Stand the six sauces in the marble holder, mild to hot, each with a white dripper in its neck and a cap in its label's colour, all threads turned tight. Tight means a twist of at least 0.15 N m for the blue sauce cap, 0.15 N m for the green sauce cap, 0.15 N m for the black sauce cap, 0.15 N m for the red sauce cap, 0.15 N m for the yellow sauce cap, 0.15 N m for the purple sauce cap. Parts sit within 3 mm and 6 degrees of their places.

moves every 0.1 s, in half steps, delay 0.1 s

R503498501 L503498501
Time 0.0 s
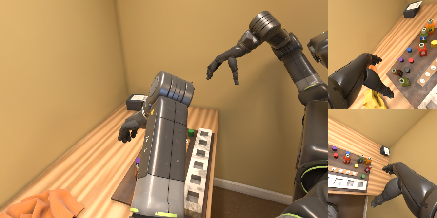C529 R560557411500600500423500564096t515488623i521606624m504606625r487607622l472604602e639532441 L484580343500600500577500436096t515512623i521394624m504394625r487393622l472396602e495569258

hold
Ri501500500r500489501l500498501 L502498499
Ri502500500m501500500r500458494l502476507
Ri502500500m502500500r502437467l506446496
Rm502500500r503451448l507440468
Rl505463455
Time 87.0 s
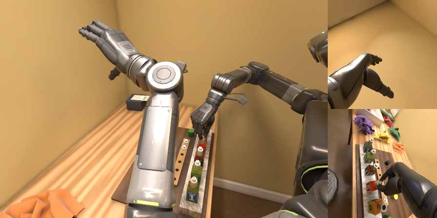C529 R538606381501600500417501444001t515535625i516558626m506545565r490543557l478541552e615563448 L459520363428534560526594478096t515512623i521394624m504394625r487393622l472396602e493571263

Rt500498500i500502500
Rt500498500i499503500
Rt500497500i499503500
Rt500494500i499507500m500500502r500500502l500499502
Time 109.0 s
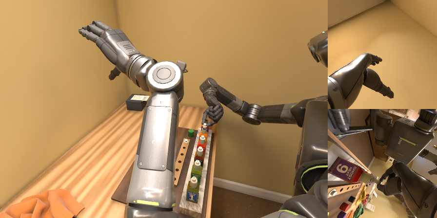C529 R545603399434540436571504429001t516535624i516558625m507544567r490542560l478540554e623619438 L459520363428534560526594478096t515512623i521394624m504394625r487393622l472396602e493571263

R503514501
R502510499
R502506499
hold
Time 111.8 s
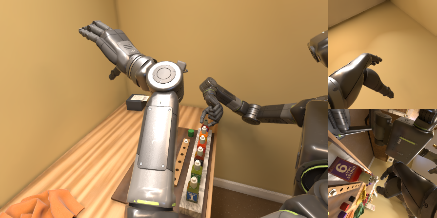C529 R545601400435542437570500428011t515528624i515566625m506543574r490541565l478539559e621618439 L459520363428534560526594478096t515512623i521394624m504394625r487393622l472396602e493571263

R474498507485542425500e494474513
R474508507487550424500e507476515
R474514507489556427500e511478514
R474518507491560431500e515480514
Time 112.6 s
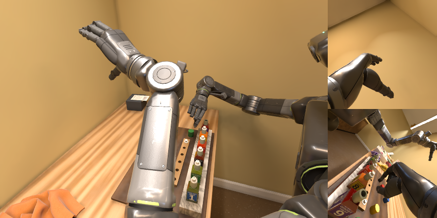C529 R534607403466588466476457413011t515528624i515566625m506544574r490541566l479539559e622607445 L459520363428534560526594478096t515512623i521394624m504394625r487393622l472396602e493571263

R473534505515578451500
R473540505518578456500
R470548504523580460500
R476552503522564470500
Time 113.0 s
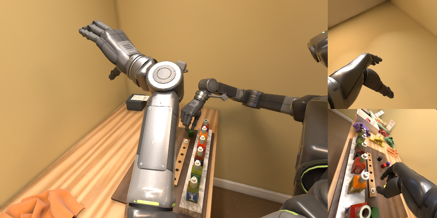C529 R528615405489599487422483440011t515528624i515566625m506544574r490541566l479539559e621599447 L460520363428534560526594478096t515512623i521394624m504394625r487393622l472396602e493571263

R487552501514538485500
R497540502507516496500
R503522501
R503506501
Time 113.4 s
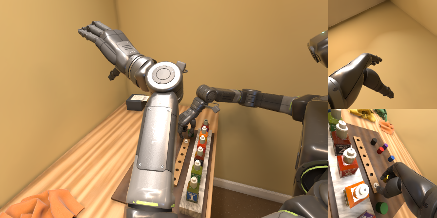C529 R525625406501600499406501466011t515528624i515566625m506544574r490541566l479539559e616597446 L459520363428534560527594478096t515512623i521394624m504394625r487393622l472396602e493571263

R503500501502500499500
R502500499
hold
hold
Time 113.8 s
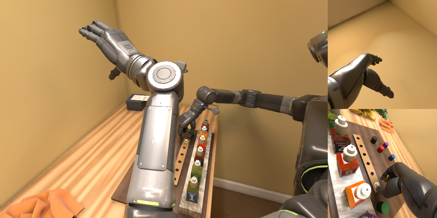C529 R525627406501600500406501467011t515528624i515566625m506544574r490541566l479539559e616598446 L459520363428534560526594478096t515512623i521394624m504394625r487393622l472396602e493571263

hold
R504506500
R506516499
R504520500499500498500
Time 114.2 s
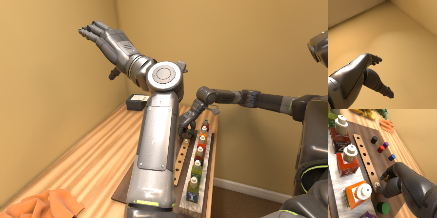C529 R525628406501600500406501467011t515528624i515566625m506544574r490541566l479539559e616598446 L459520363428534560526594478096t515512623i521394624m504394625r487393622l472396602e493571263

R503514501t500503500i500498500
R503508501500500500500
R503504501t500507499i500494499m500500497r500500498l500501498
R502502499t499500500i500499500m501500500r500500501l501500500
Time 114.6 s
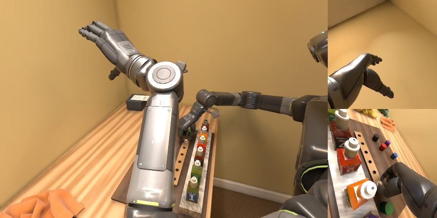C529 R526631406502600500406502467008t516530624i516565625m506544574r490541566l479539559e617600446 L459520363428534560526594478096t515512623i521394624m504394625r487393622l472396602e493571263

Rt500503499i500497499m501500500r500499500
Rt500504499i500496499m500500498r500500498l500500498
Rt500506499i500495499l500500497
Rt500504499m500500497r500500497
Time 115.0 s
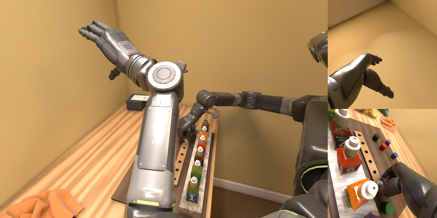C529 R525632406502600500406502467002t515534623i516561624m507544573r490540565l479539558e617600445 L459520363428534560526594478096t515512623i521394624m504394625r487393622l472396602e493571263

Rt500504499m500500497r500500497l501501498
Ri500496499m500500497l501501498
Rt500504499m500500497r500500497l500501498
Rm500500497r500501497l500500498
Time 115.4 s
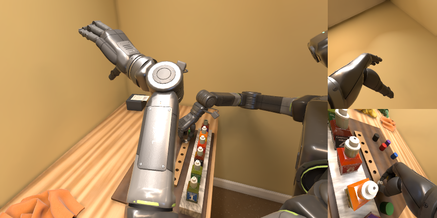C529 R525632406502600500406502467001t515535623i516559624m507544569r490540561l479540555e617600445 L459520363428534560526594478096t515512623i521394624m504394625r487393622l472396602e493571263

Rt501505499m500500497l500501498
Rm500501498
R504494500r499501499l500501499
R504476500
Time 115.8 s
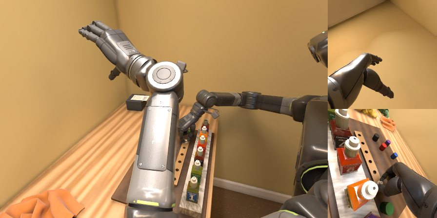C529 R525632406502600500406502467001t516536624i516559624m507544565r490541558l479541553e617600445 L459520363428534560526594478096t515512623i521394624m504394625r487393622l472396602e493571263

R508452502
R523426507e507460512
R541406513e520450518
R556394520e532448523
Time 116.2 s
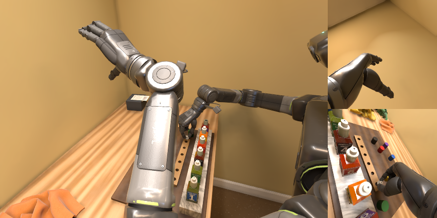C529 R527623407502600500406502467001t516536624i516559625m507545565r490542558l478541552e617596447 L459520363428534560526594478096t515512623i521394624m504394625r487393622l472396602e494571263

R567400522e540452520
R578408525
R581424526
R564470520
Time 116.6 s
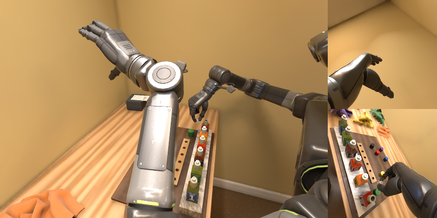C529 R541603411501600500406501467001t516536624i516559625m507545565r490542557l478541552e627585451 L459520363428534560526594478096t515512623i521394624m504394625r487393622l472396602e494571263

R538510512
R516522504
R507512503
hold
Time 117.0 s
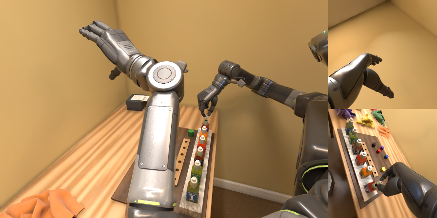C529 R550601414502600500406501467001t516536624i516559625m507545565r490542557l478541552e635585453 L460520363428534560526594478096t515512623i521394624m504394625r487393622l472396602e494571263

hold
R503500498
hold
hold
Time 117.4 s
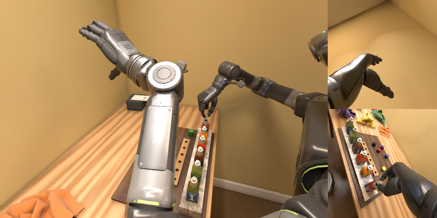C529 R550602414502600500406502467001t516536624i516559625m507545565r490542557l478541552e636585453 L460520363428534560526594478096t515512623i521394624m504394625r487393622l472396602e494571263

hold
hold
R503500501
R503506501
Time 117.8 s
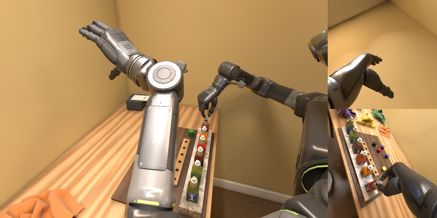C529 R550602414502600500406502467001t516536624i516559625m507545565r490542557l478541552e636585453 L459520363428534560526594478096t515512623i521394624m504394625r487393622l472396602e494571263

R503510501
R503514501
R502514499
R502514499
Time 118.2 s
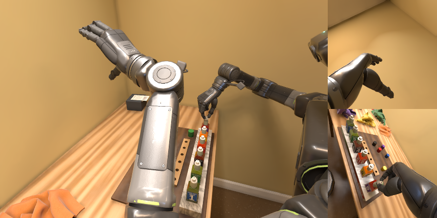C529 R550604414502600500406502467001t516536624i516559625m507545565r490542557l478541552e636587453 L459520363428534560526594478096t515512623i521394624m504394625r487393622l472396602e494571263

R502510499
R503506501
hold
hold
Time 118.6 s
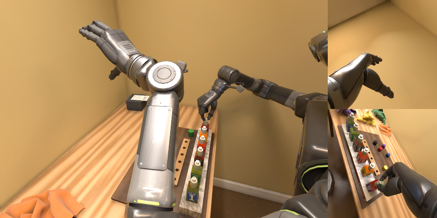C529 R550606414502600500406502467001t516536624i516559624m507545565r490542557l478541552e637588452 L460520363428534560526594478096t515512623i521394624m504394625r487393622l472396602e494571263

Rt500504499
Rt500501500i500499500
Rt500499500i500501500
Rt500499500i500502500
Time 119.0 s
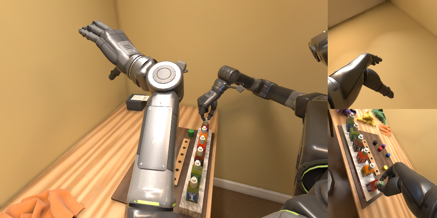C529 R550606414502600500406501467001t516535624i516559624m507545565r490542557l478541552e637588452 L459520363428534560526594478096t515512623i521394624m504394625r487393622l472396602e494571263

Rt500498500i500503500
Rt500497500i500503500
Rt500492500i499507501m500500501r500500501l500500501
Rt500486500i499515501m500500502r500500502l500500503
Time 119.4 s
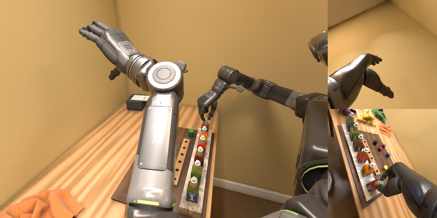C529 R550607414502600500406502467004t515533624i516561624m507545565r490542557l478541552e637588452 L459520363428534560526594478096t515512623i521394624m504394625r487393622l472396602e494571263

Rt499483500i499521500m500497505r501497504l500500503
Rt500483500i500518500m500499506r500499505l501498505
Ri500508500m500500506r500499504l501498503
Rt500494500r500501503l501499503
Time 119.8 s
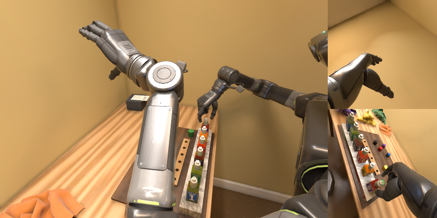C529 R550607414502600500406502467032t515515624i515582625m507543570r490540562l478541556e637588452 L459520363428534560526594478096t515512623i521394624m504394625r487393622l472396602e494571263

Rm499500502r500500502l500500502
Rr500500502
Rm500500501
R502496499
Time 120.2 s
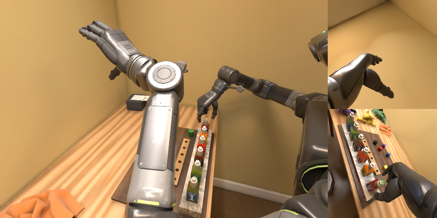C529 R550607414502600500406502467039t515509624i515584625m506543574r490540565l479539559e637588452 L460520363428534560526594478096t515512623i521394624m504394625r487393622l472396602e494571263

R502492499
R502476499
R498460501500504500500
R486448508500518500500
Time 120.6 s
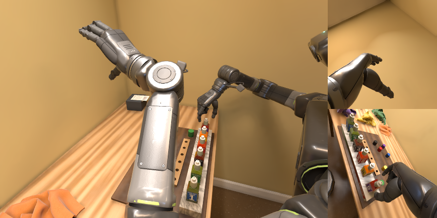C529 R550605414502600500406502467039t515509624i515584625m506544574r490540566l479539559e637587453 L459520363428534560526594478096t515512623i521394624m504394625r487393622l472396602e494571263

R475448513500532500500
R473468514500534500500
R478492511501528502500
R490504506501516502500
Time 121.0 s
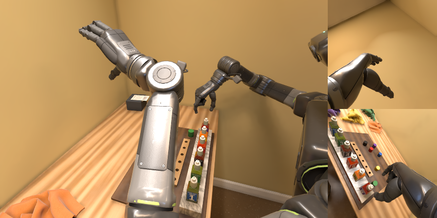C529 R545596417502600499401502484039t515509624i515584625m506544574r490540566l479539559e631582452 L459520363428534560526594478096t515512623i521394624m504394625r487393622l472396602e494571263

R498500501
hold
R502498499
hold
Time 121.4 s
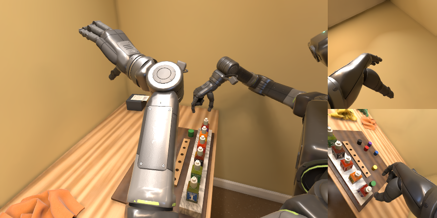C529 R544596418501600499400501491039t515509624i515584625m506544574r490540566l479539559e630582452 L459520363428534560526594478096t515512623i521394624m504394625r487393622l472396602e494571263

Rt500499501i500501501m500500501
Rt500495501i502507501m499501511
Rt500488501i505514501m498510532
Rt500483499i506515500m499539546
